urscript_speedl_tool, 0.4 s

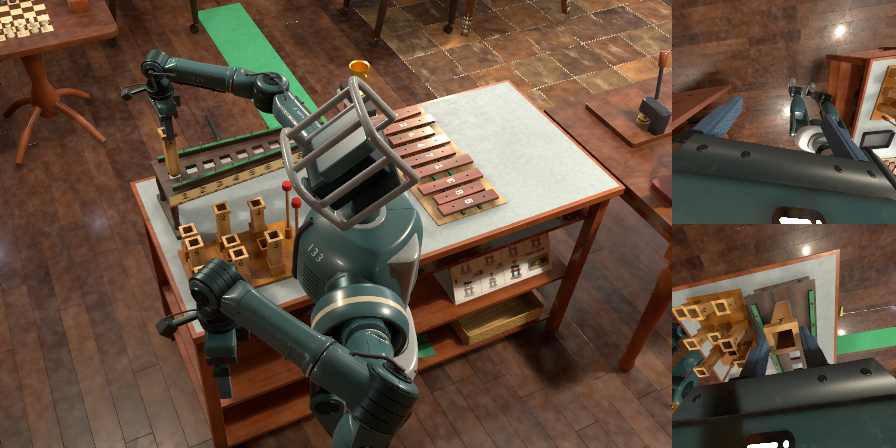R -430 1255 1581, 0 100 1, -46 -1 89, 41. L -164 1066 714, 0 100 0, -9 0 100, 110. Base. Camera 1577, 2 71 70, 100 -2 0

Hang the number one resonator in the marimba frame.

speedl(in_tool([0.001, 0.002, 0.133, 0.00, 0.00, 0.00]), a=5) # right
rq_move(179) # right
speedl(in_tool([0.000, 0.000, 0.000, 0.00, 0.00, 0.00]), a=5) # left
rq_move(0) # left
set_base([0.000, 0.000, 0.000])
